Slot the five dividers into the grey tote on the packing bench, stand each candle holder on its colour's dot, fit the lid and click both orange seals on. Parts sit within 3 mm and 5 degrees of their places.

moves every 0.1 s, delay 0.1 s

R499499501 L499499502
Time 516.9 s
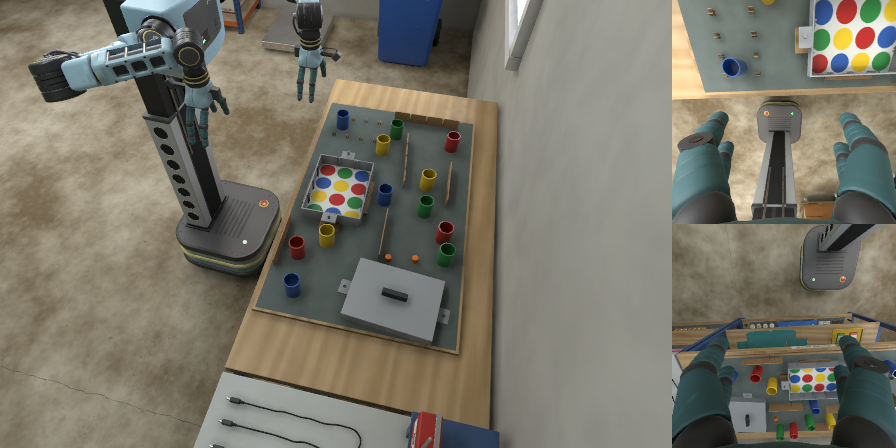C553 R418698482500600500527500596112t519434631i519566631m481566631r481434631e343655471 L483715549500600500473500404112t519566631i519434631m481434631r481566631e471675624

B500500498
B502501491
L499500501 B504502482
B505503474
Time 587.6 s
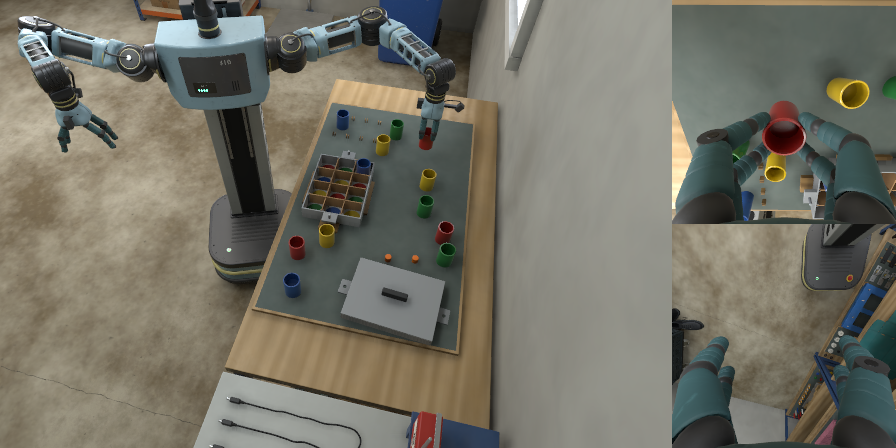C553 R323725494500600500599500513112t519434631i519566631m481566631r481434631e283682558 L571747528501600500477500403027t519522630i519479630m481480631r481521631e530691593

L439499465
L440500465
L440500465
L440500465
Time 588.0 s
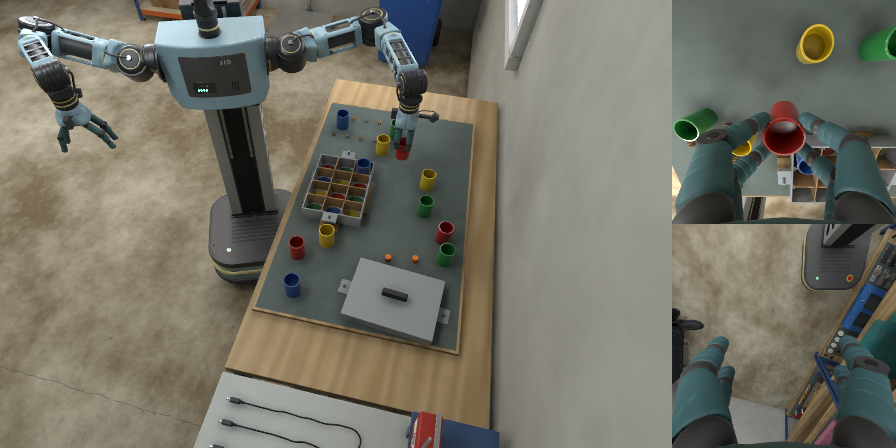C553 R323725494500600500599500513112t519434631i519566631m481566631r481434631e283682558 L553747517501600500477500403027t519522630i519479630m481480631r481521631e531691591

L440500465
L441499465
L444499467
L454499474
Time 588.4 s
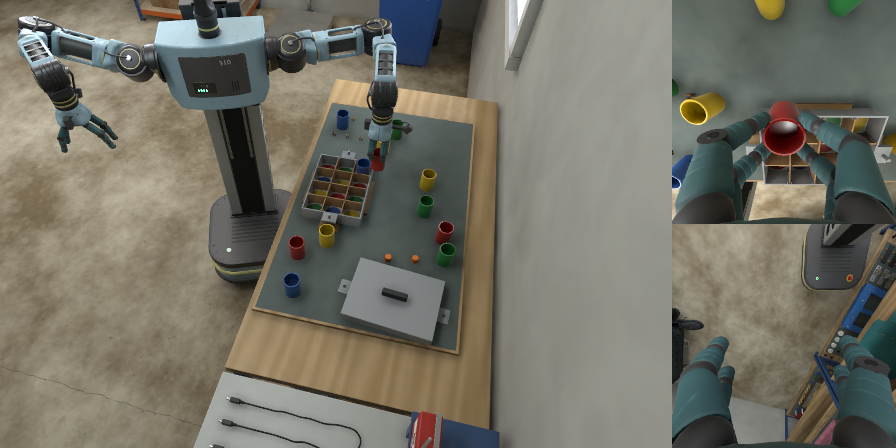C553 R323726494500600500599500513112t519434631i519566631m481566631r481434631e283682558 L530747503501600500477500403027t519522630i519479630m481480631r481521631e534696580

L467500482
L481499490
hold
hold
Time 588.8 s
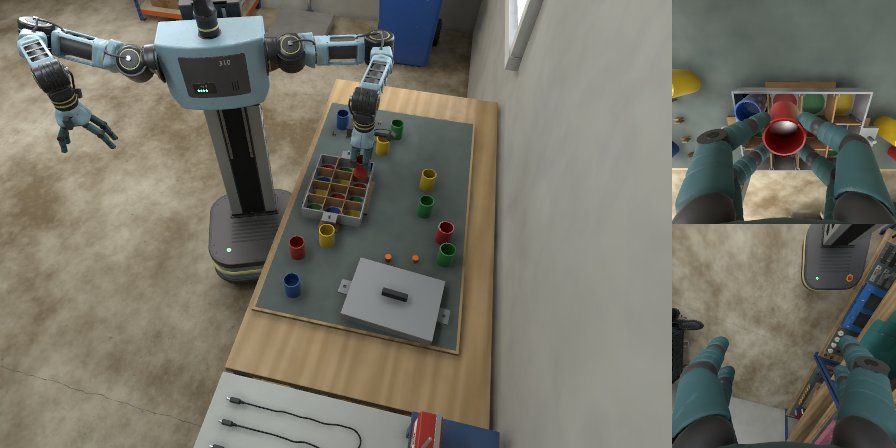C553 R323726494500600500599500513112t519434631i519566631m481566631r481434631e283682559 L521747498500600500477500403027t519522630i519479630m481480631r481521631e535699573

hold
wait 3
L500500502
hold
hold
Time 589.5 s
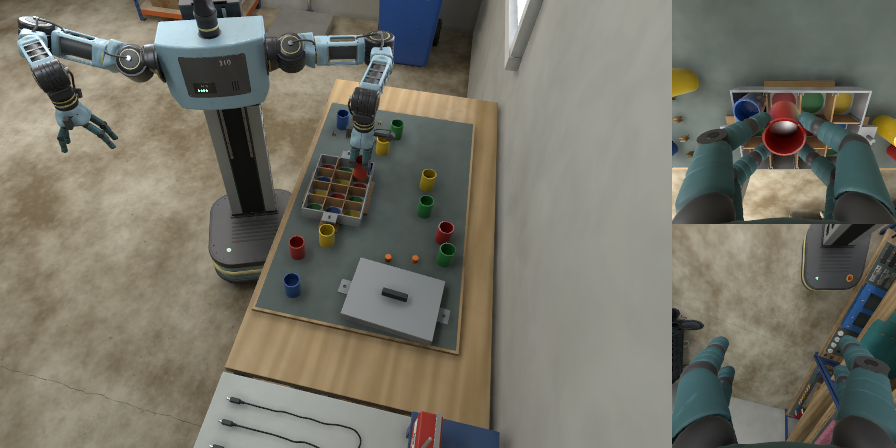C553 R323726494500600500599500513112t519434631i519566631m481566631r481434631e283682559 L521747498500600500477500403027t519522630i519479630m481480631r481521631e535699573

L499499501
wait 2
L499509501
L499520501500499500500
L499532501
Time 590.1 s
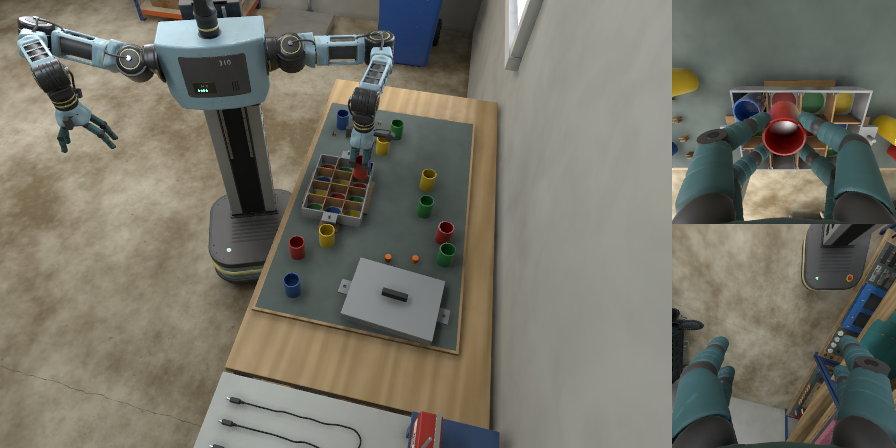C553 R323726494500600500599500513112t519434631i519566631m481566631r481434631e283682559 L521749498500600500477500403027t519522630i519479630m481480631r481521631e535699574

L499536501
L499534502
L500528502
L500519501
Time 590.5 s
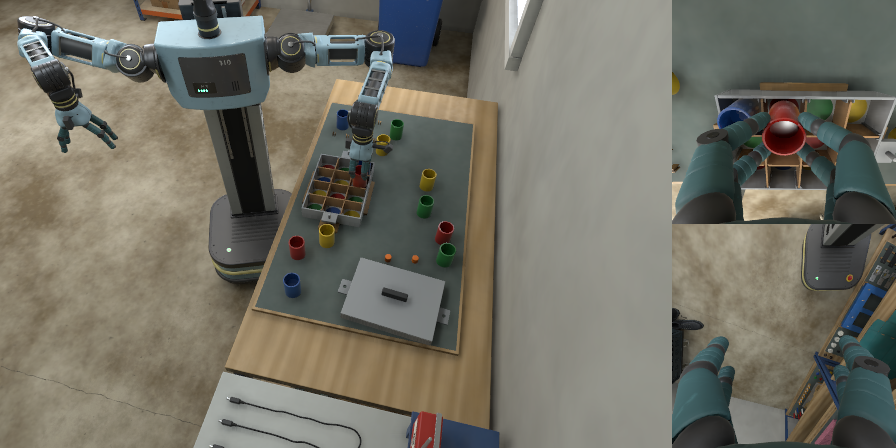C553 R323726494500600500599500513112t519434631i519566631m481566631r481434631e283682559 L521760498500600500478500403027t519522630i519479630m481480631r481521631e535700573

L500511501t499493498i501511496m501511496r501488496
Lt500498499i500504499m500504499r500496499
L499500501t500501500i500499500m500499500r500501500
Lt500503500i500497500m500497500r500503500
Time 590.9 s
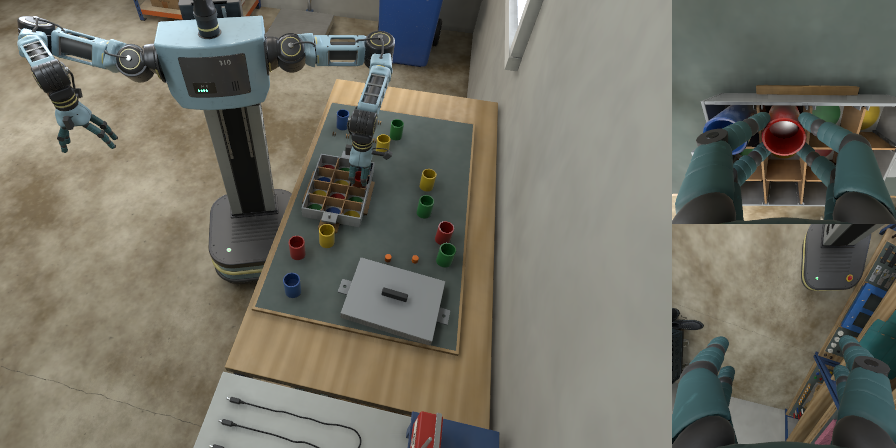C553 R323725494500600500599500513112t519434631i519566631m481566631r481434631e283682559 L521765498500600500478500403028t519522630i519478630m481479631r481521631e535701573

Lt500503500i500496500m500497500r500504500
hold
Lr500502500
Lm500497500r500502500
L500497501t500501501i500499500r500502500
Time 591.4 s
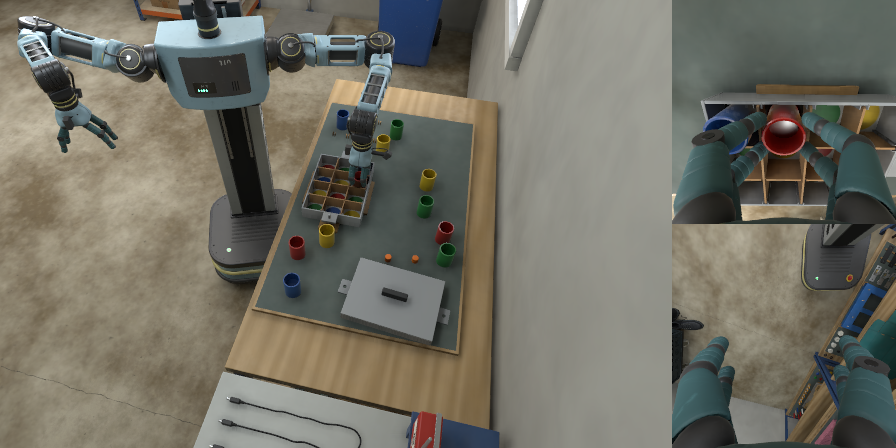C553 R323726494500600500599500513112t519434631i519566631m481566631r481434631e283682559 L521765498500600500478500403036t519526630i519474631m481476631r481525631e535701573

L501488502
L503478506
L510473521m500499500e498487523
L520475538t500503500i500497500m500497500r500503500e493480540
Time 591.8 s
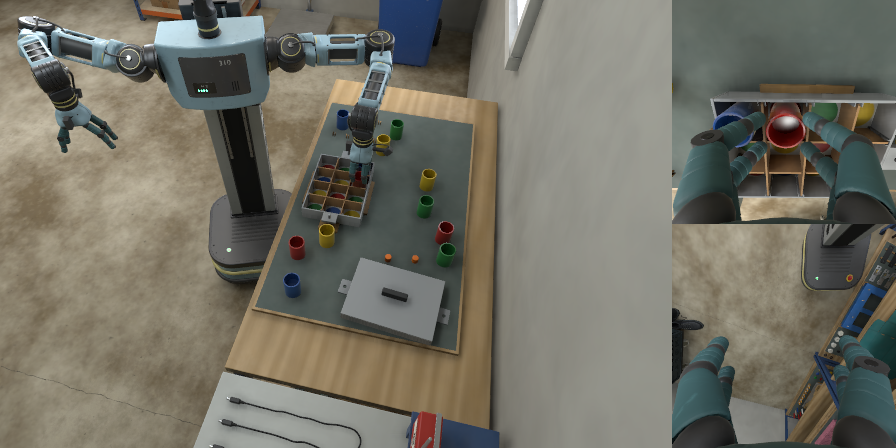C553 R323726494500600500599500513112t519434631i519566631m481566631r481434631e283682559 L521760499500600500478500403038t519527631i519473631m481473631r481527631e535700574

L527482553
L530490560
L531496561
L532499561
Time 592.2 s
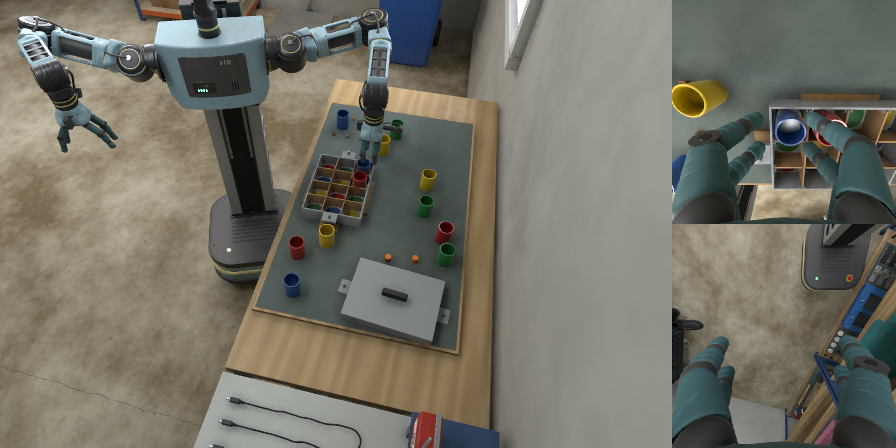C553 R323725495500600500599500513112t519434631i519566631m481566631r481434631e283681559 L531754517500600499478499403043t519530631i519471631m481471631r481529631e531691591

L532499560
L532499561
L531500561e470491536
L531501561e471495532
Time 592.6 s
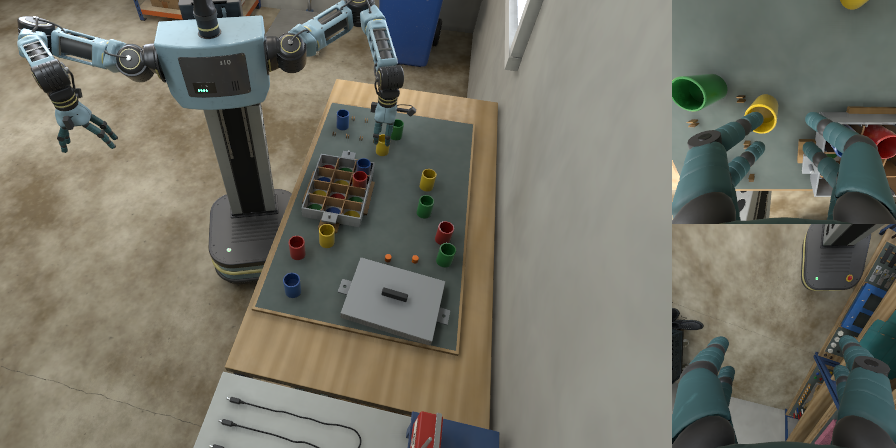C553 R323726494500600500599500513112t519434631i519566631m481566631r481434631e283682558 L544754541500600499477499403043t519530631i519471631m481471631r481530631e518683611

L531503559e474498527
L529505556e478499521
L523508544
L516511530
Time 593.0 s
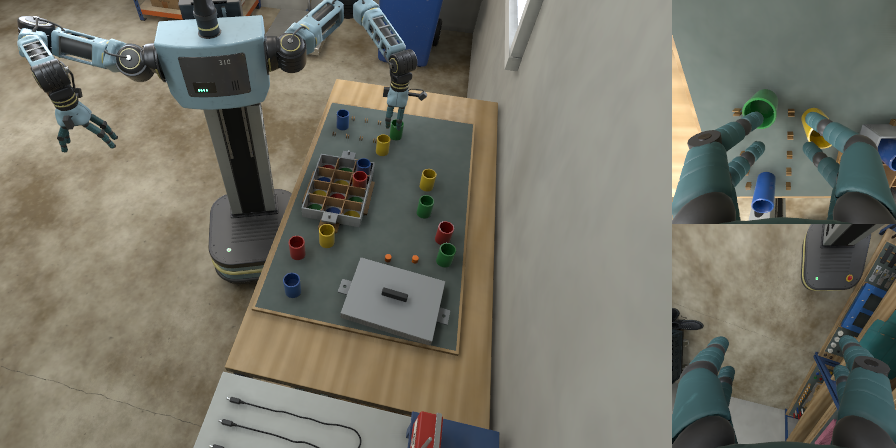C553 R323725495500600500599500513112t519434631i519566631m481566631r481434631e283682558 L553756558500600499478499403043t519530631i519471631m481470631r481530631e511682618

L509509516
hold
hold
hold
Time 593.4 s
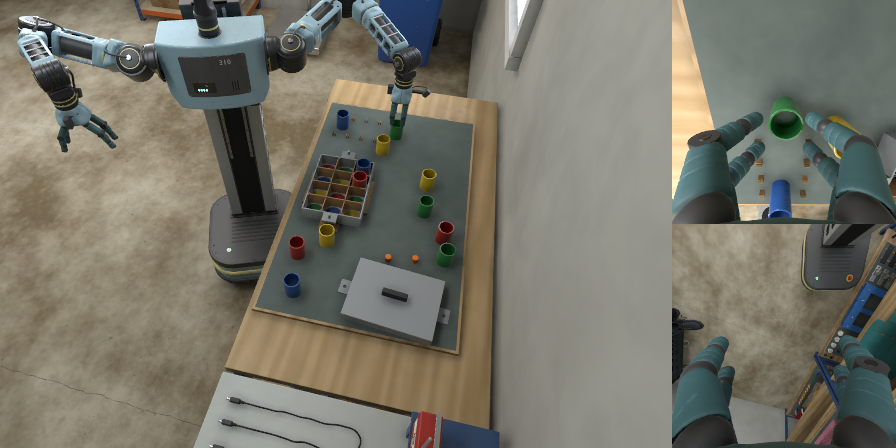C553 R323725494500600500599500513112t519434631i519566631m481566631r481434631e283681559 L557758564500600500478500403043t519530631i519471631m481470631r481530631e509683620

hold
hold
L500499499
L500499498
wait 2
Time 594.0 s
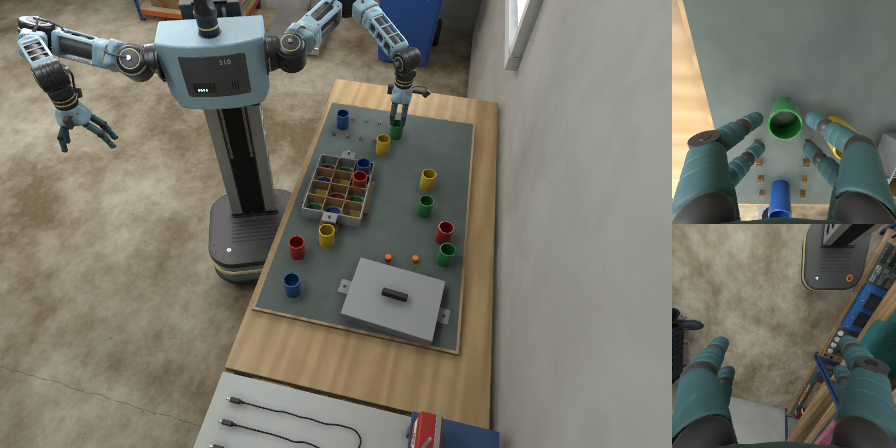C553 R323725495500600500599500513112t519434631i519566631m481566631r481434631e283681559 L557758564500600500478500403043t519530631i519471631m481470631r481530631e509683620

hold
L499512500500501500500
L498523500t500495500i500504500m500505500r500495500
L499523499
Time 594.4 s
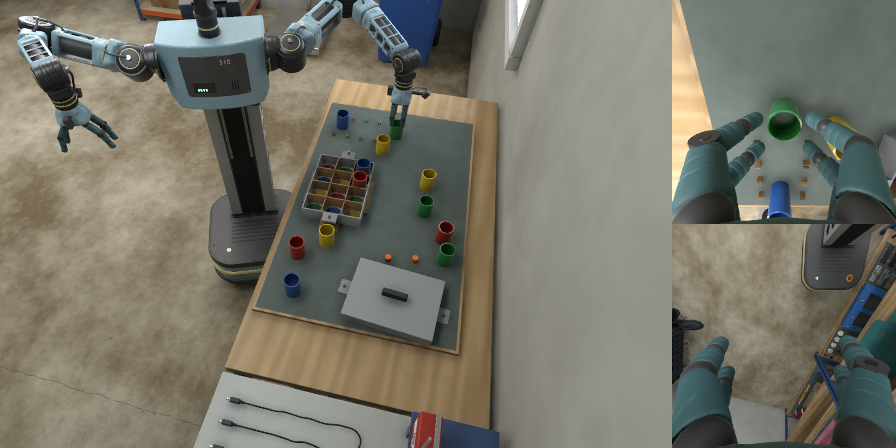C553 R323725495500600500599500513112t519434631i519566631m481566631r481434631e283681559 L556762563500600500477500403042t519529631i519471631m481471631r481529631e510683620

L499515500t500495500i500504500m500505500
Lt500495500i500504500m500505500r500495500
Lt500495500i500504500m500505500r500495500
Lt500495500i500504500m500505500r500495500
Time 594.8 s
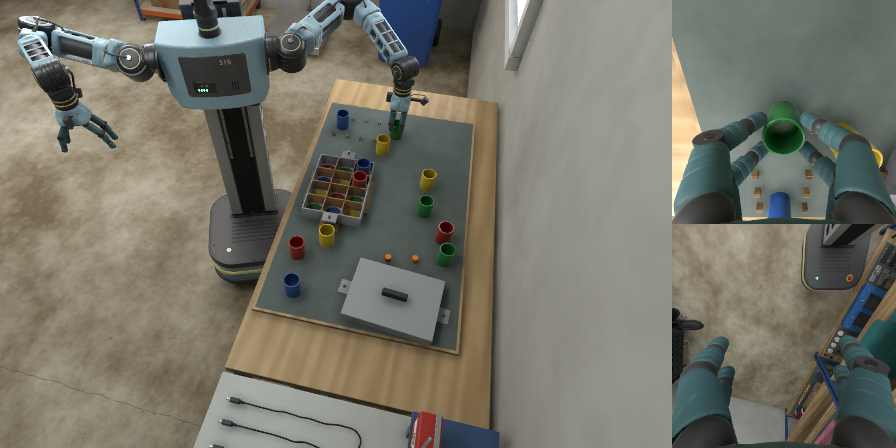C553 R323725494500600500599500513112t519434631i519566631m481566631r481434631e283681559 L556766563500600500477500403031t519523631i519476631m481477631r481523631e511684619

L500500500t500499500i500500501m500501500r500499500
Lt500496498i500506498m500506498r500494498
L500500500t500492497i500513496m500513496r500488496
Li500512496m500512496
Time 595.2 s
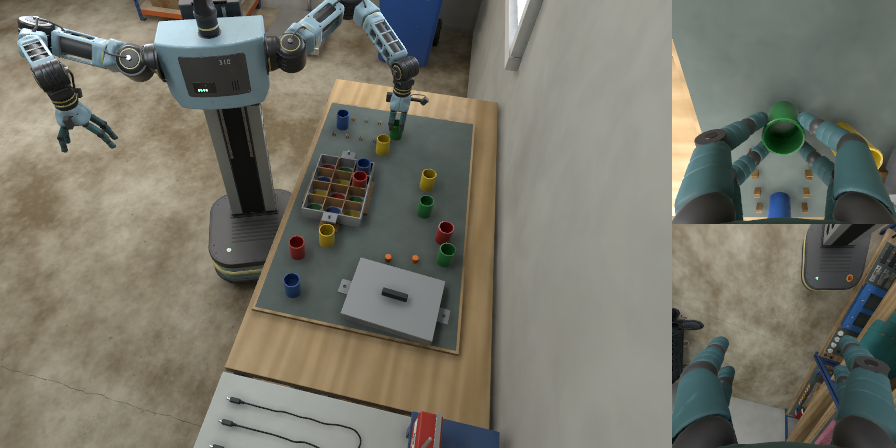C553 R323725494500600500599500513112t519434631i519566631m481566631r481434631e283681559 L556766563500600500477500403028t519521631i519477631m481479631r481521631e511684619

L500498500i500511497r500490497
L499488500
L497477498m500510497
L490462491e493494503
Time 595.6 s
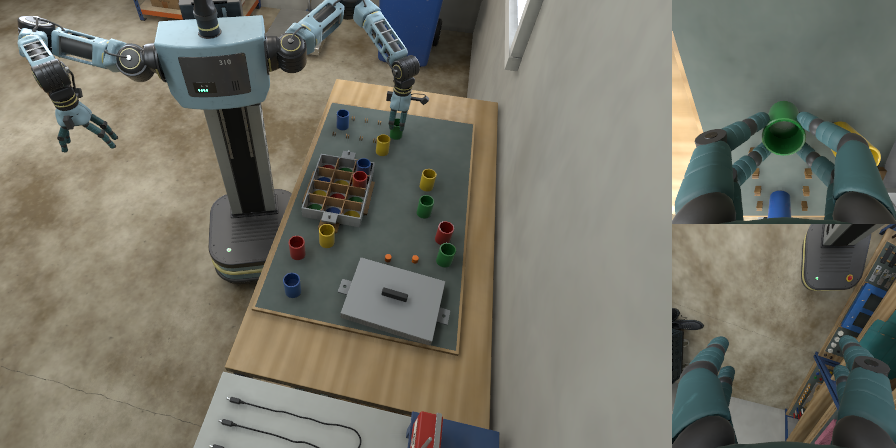C553 R323725494500600500599500513112t519434631i519566631m481566631r481434631e283681559 L556764563500600500477500403027t519521630i519477630m481479631r481521630e511683619

L483453483e493493503
L473453473t499492498i500513496m500512496r500488496e497494500
L465461464t499491497i500514495m500514495r500486495
L458473458t499490497i500515495m500515495
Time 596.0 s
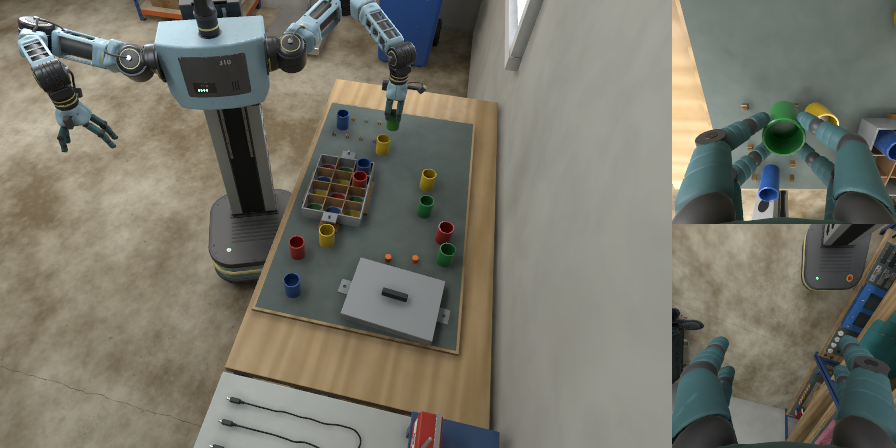C553 R323725495500600500599500513112t519434631i519566631m481566631r481434631e283682558 L550749557501600500477500403027t519520630i519478630m481479631r481521630e509681620

L455483454
L454491453
L453497452
L453500452e530507468
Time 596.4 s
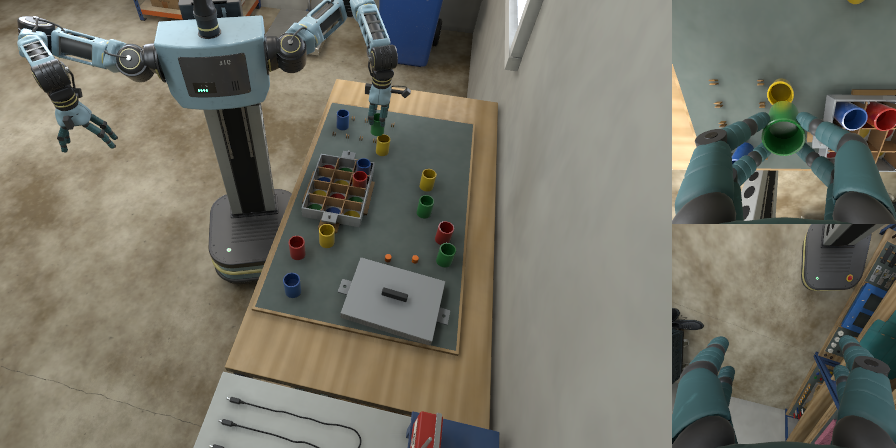C553 R323725494500600500599500513112t519434631i519566631m481566631r481434631e283682558 L534743541501600500477501403026t519520630i519478630m481480631r481520630e513679615

L452502452e533512461
L453504453e534517456
L456506456
L465509465
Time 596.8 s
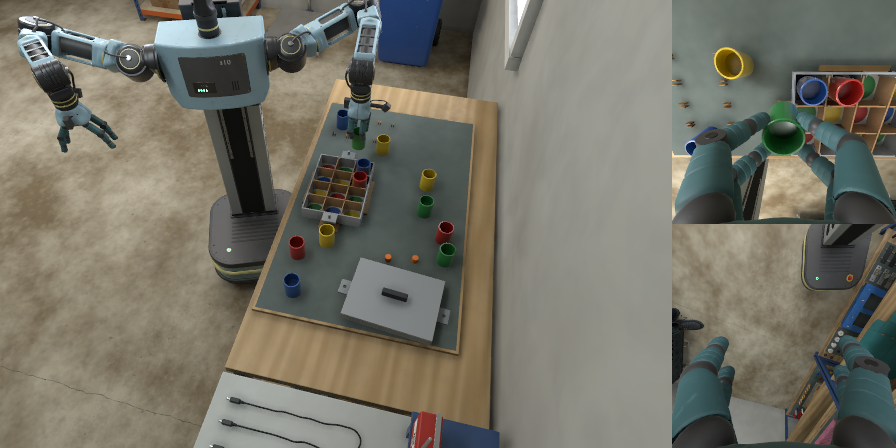C553 R323725494500600500599500513112t519434631i519566631m481566631r481434631e283682559 L518743525501600501477501403026t519520630i519478630m481480631r481520630e524682602

L475510476
L486508488
hold
L498500500
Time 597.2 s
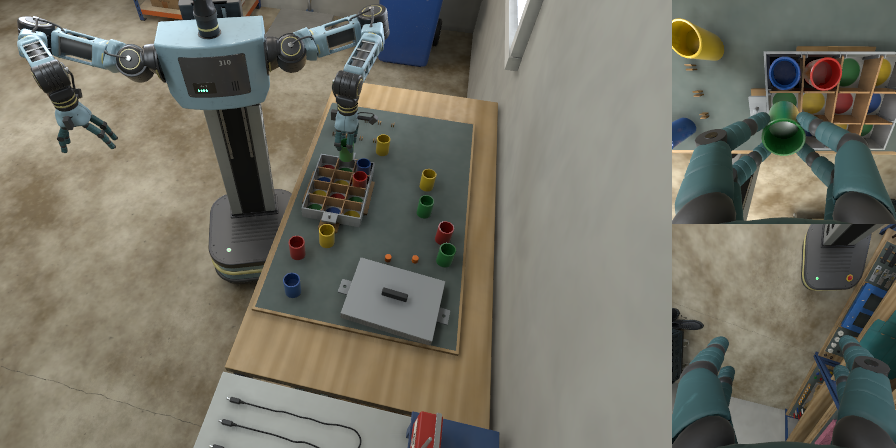C553 R323726494500600500599500513112t519434631i519566631m481566631r481434631e283682559 L510747516500600500477500403026t519520630i519478630m481480631r481520630e531688590

hold
hold
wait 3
L500499502
hold
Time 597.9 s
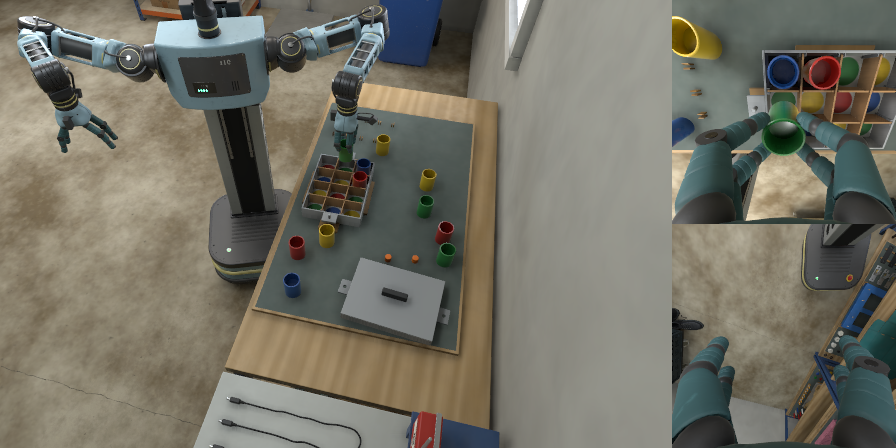C553 R323726494500600500599500513112t519434631i519566631m481566631r481434631e283682558 L509747516500600500477500403026t519520630i519478630m481480631r481520630e531688590

hold
hold
L500509502
L500520502
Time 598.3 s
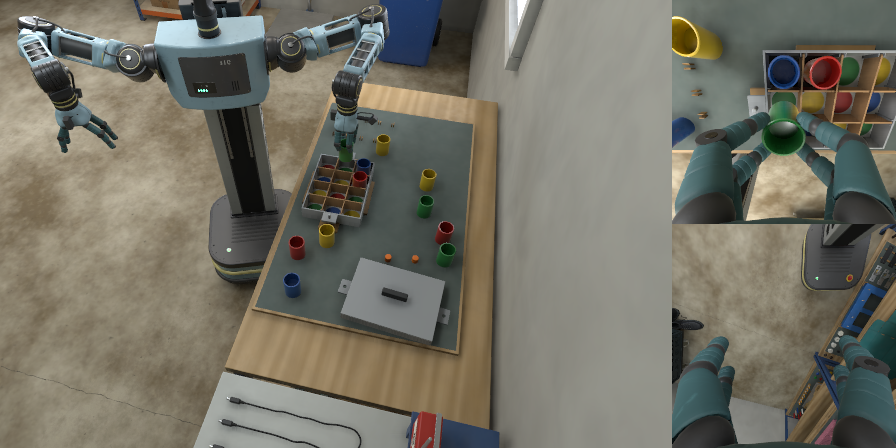C553 R323726494500600500599500513112t519434631i519566631m481566631r481434631e283682558 L510747516500600500477500403026t519520630i519478630m481480631r481520630e531688590

L500531501
L500536501
L500534501
L500529501
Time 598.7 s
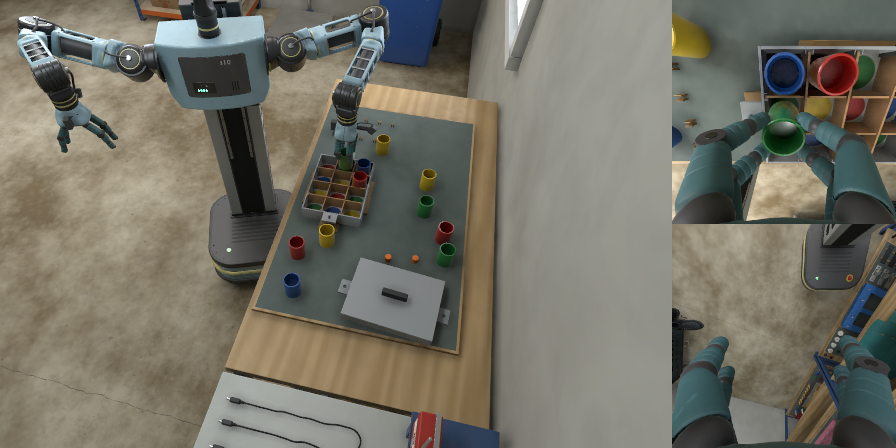C553 R323726494500600500599500513112t519434631i519566631m481566631r481434631e283682559 L510759517500600500477500403026t519520630i519478630m481480631r481520630e531688588

L499519501
L499511501t500493498i500511497m500511496r500490497
Lt500498499i500504499m500504499r500496499
L500500501t500501500i500499500m500499500r500501500
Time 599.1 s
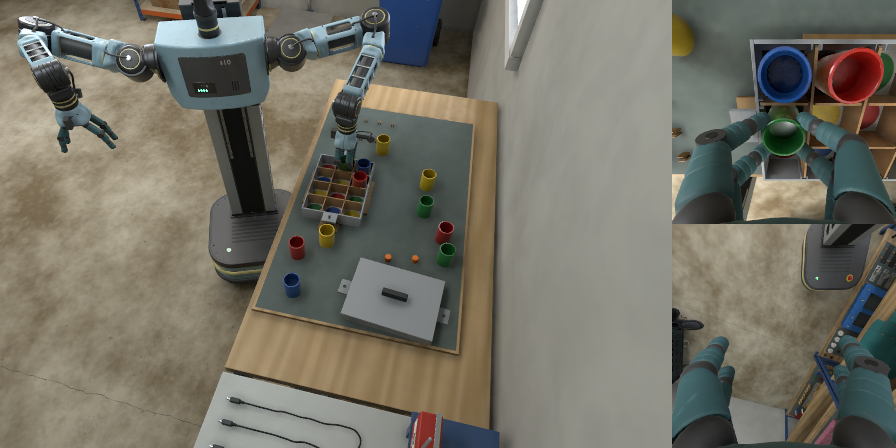C553 R323726494500600500599500513112t519434631i519566631m481566631r481434631e283682559 L510765517500600500477500403027t519520630i519478630m481479631r481521630e532689587

Lt500503500i500497500m500497500r500503500
Lt500504500i500496500m500496500r500504500
hold
hold
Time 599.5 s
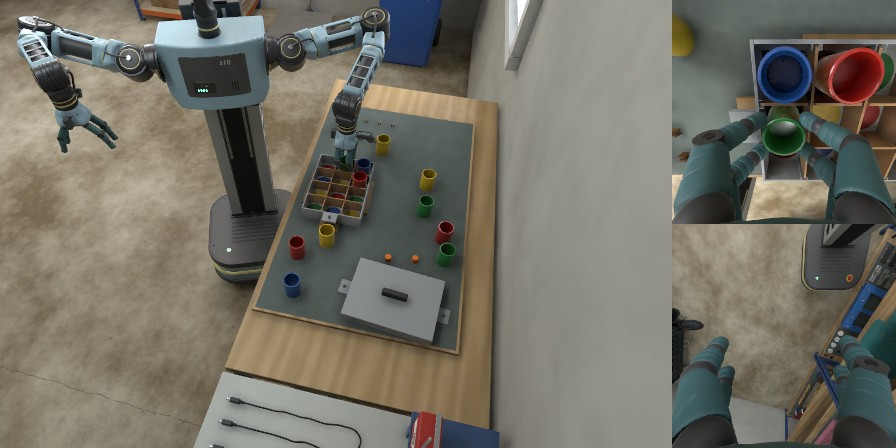C553 R323726494500600500599500513112t519434631i519566631m481566631r481434631e283682558 L510765517500600500477500403034t519524630i519474630m481476631r481524630e532689587

Lt500502500i500500501m500498500r500502500
L500498501m500498500
L500490501i500500501m500498500
L502482503t499501500i500499500r500501500
L513476512
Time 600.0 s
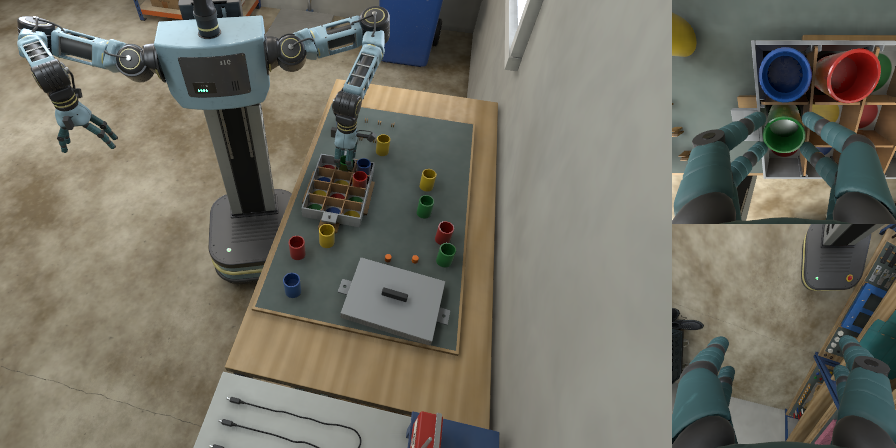C553 R323726494500600500599500513112t519434631i519566631m481566631r481434631e283682558 L510762517500600500477500403037t519527630i519473631m481473631r481526630e531688588

L525475523t499503501i500497500m500497501r500504501
L536480532e478479539
L542488537m500497500
L545495539
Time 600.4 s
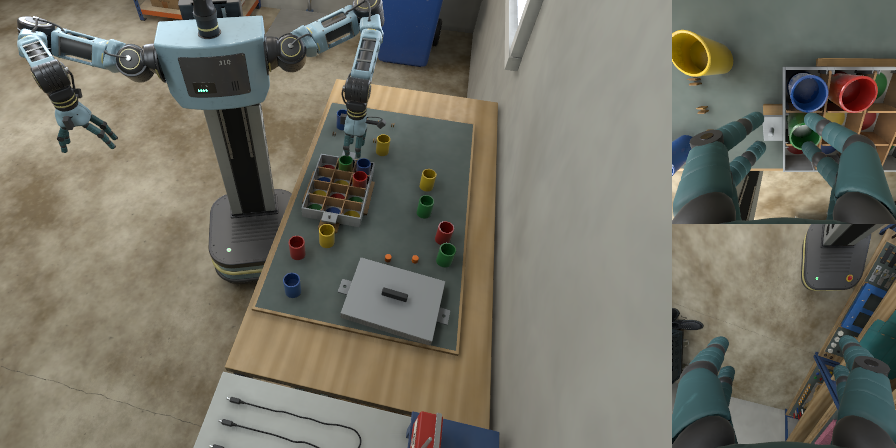C553 R323726494500600500599500513112t519434631i519566631m481566631r481434631e283682558 L521755526500600500477500403042t518529631i519471631m481471631r481530631e525681600

L546499539
L545502538
L541505535
L531509527
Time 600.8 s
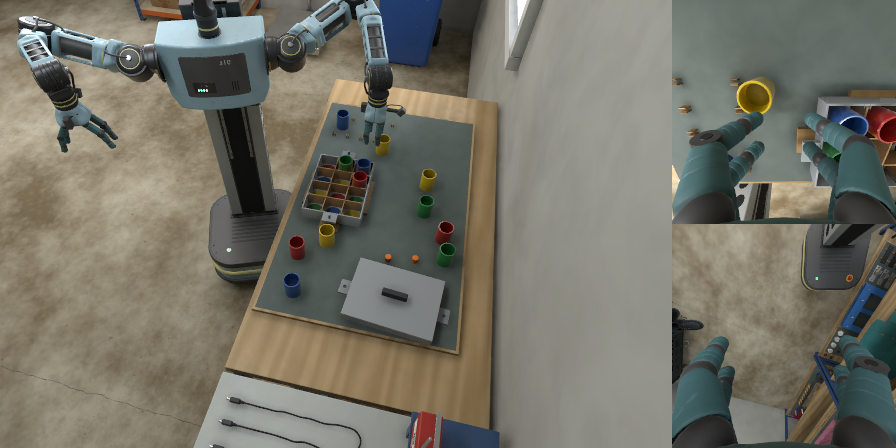C553 R323726494500600500599500513112t519434631i519566631m481566631r481434631e283682558 L535755537499600499477499403043t518529631i519471631m481470631r481530631e519678608

L521511518
L511508510
L504504504
hold
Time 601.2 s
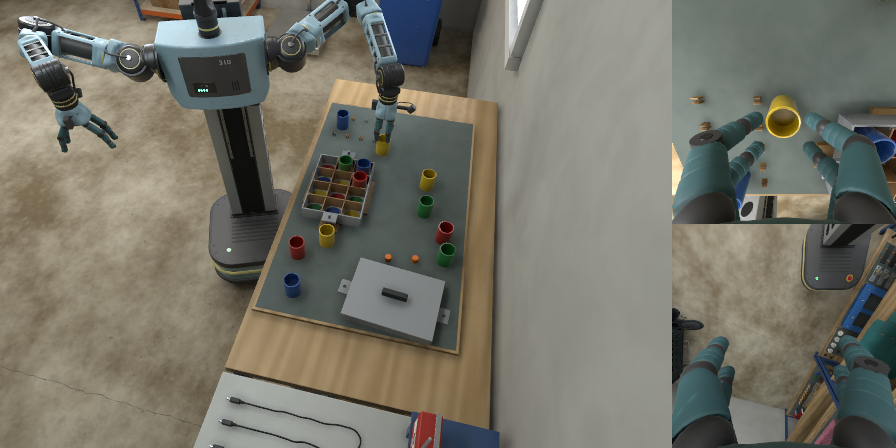C553 R323725494500600500599500513112t519434631i519566631m481566631r481434631e283682558 L542758543500600500477500403043t518529631i519471631m481470631r481530631e516677610

hold
L500500500500499500500
L500500500
hold
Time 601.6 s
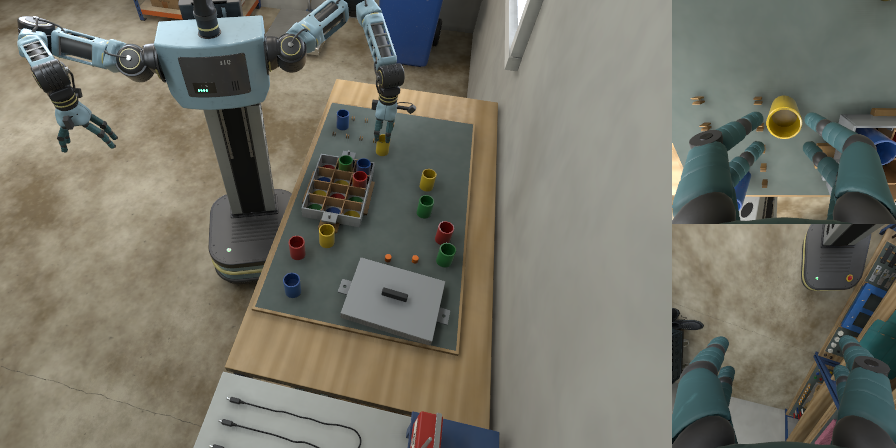C553 R323726494500600500599500513112t519434631i519566631m481566631r481434631e283682558 L542758543500600500477500403043t518529631i519471631m481470631r481530631e516677610

L499501500
L500511500e504505498
L500522500t500494500i500505500m500505500r500494500e507507495
L501522500
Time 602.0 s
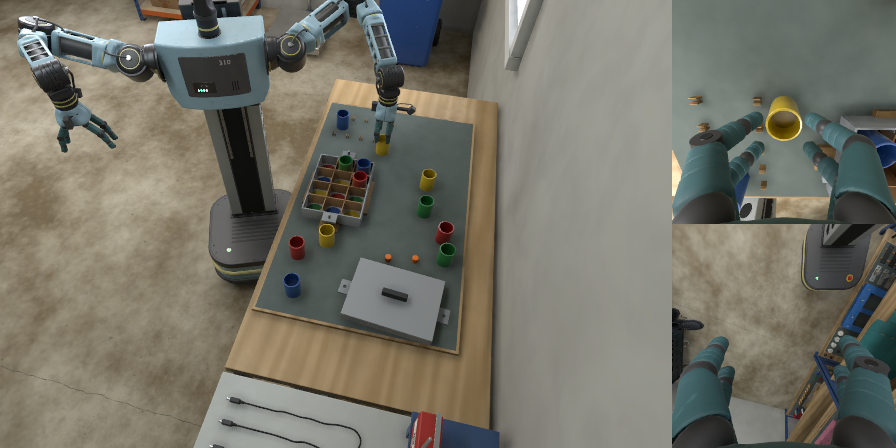C553 R323726494500600500599500513112t519434631i519566631m481566631r481434631e283682558 L542761543500600500478500403043t518529631i519471631m481470631r481530631e517677610

L500514500t500494500i500505500m500505500
L500506501t500494500i500506500m500505500r500494500
Lt500499500i500506500m500505500r500494500
Li500506500m500505500r500494500
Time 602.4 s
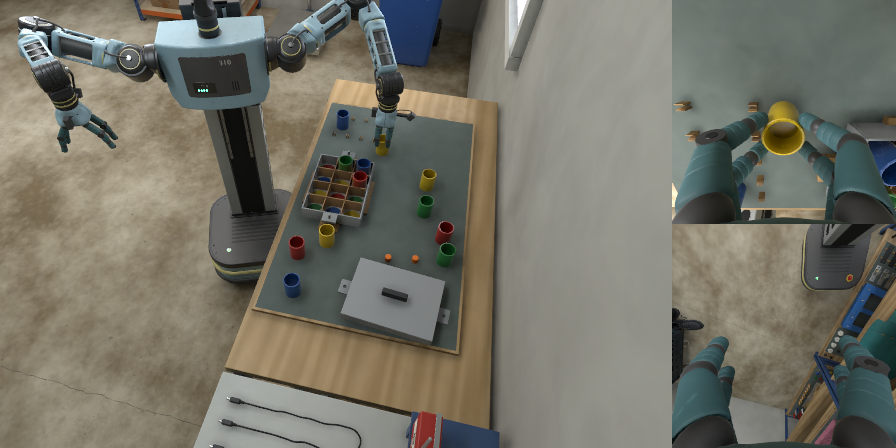C553 R323725494500600500599500513112t519434631i519566631m481566631r481434631e283682558 L543766543500600500478500403030t518522632i519477631m481475631r481523631e518679609

Lt500498499i500502499m500501500r500498499
Lt500492498i500507498m500506498r500492497
Lt500488496i500513495m500512496r500486495
Lt500488497i500515495m500515496r500485495
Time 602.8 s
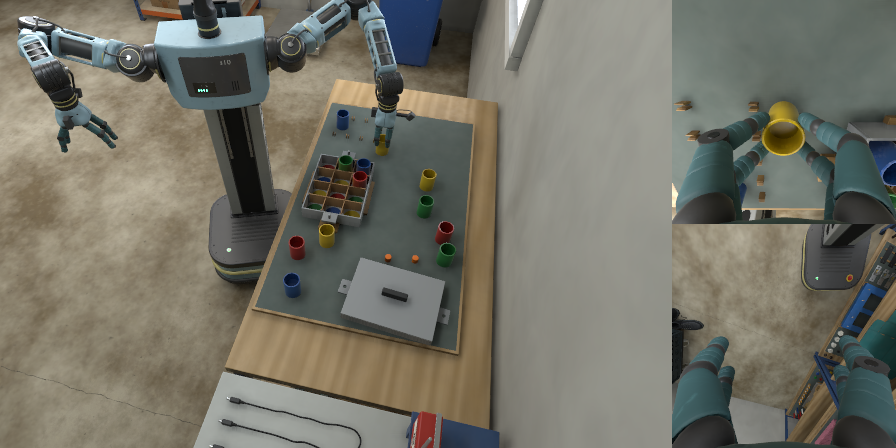C553 R323726494500600500599500513112t519434631i519566631m481566631r481434631e283682558 L543766543500600500478500403028t518522631i519478631m481476631r481521631e518679609

L500498500i500516495m500515495
L499489500m500515495r500486495
L497477498
L491462491
